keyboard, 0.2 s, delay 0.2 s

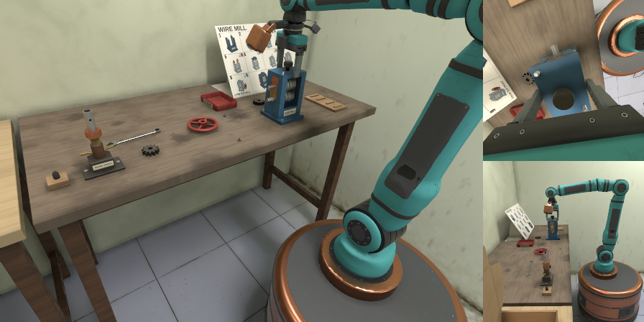R 174 280 1005, 1 100 0, 50 0 -86, 83. Base. Camera 1257, 2 55 83, 100 -4 0

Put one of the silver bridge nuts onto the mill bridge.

> r7 z9
